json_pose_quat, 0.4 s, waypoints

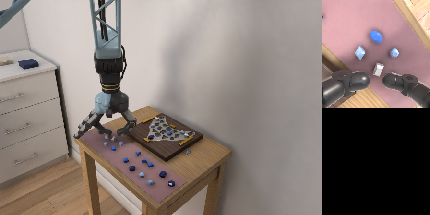R 681 196 907, 1 -1 -100, -63 78 -1, 17, tips 0 -21 158, 30 125 157, 0 19 160, -30 125 157. Camera 155 -405 1449, 70 53 -48, 61 -79 3
{"arm": {"position": [0.681, 0.196, 0.907], "rotation": [0.002, -0.333, 0.943, -0.005], "gripper": 0.017, "thumb": [0.000, -0.021, 0.158], "index": [0.030, 0.125, 0.157], "middle": [0.000, 0.019, 0.160], "ring": [-0.030, 0.125, 0.157]}}

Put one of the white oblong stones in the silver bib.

{"arm": {"position": [0.678, 0.199, 0.904], "rotation": [0.003, -0.324, 0.946, -0.001]}}
